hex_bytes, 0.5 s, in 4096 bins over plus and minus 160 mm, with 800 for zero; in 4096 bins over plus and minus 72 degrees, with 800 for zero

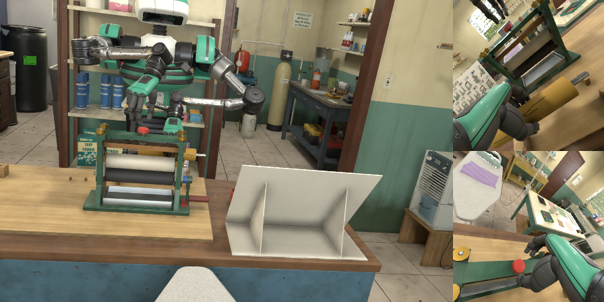R -226 315 1195, 0 100 -1, -42 -1 -91, 46, tips 15 16 124, 24 77 125, 6 78 126, -10 40 66, -21 39 59. L -171 499 1426, 1 99 -13, -10 13 99, 41, tips 16 -18 125, 21 -74 125, 4 -74 125, -12 -74 122, -28 -72 109. Base. Camera 630, 4 31 95, 99 -12 0

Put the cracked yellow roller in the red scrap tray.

73C8526E780080176C2277FE71A8018018ED8018018F48018008008008008008002926DD7B17B97F8804B9E801818803800800800800800800800800800800800800800800800
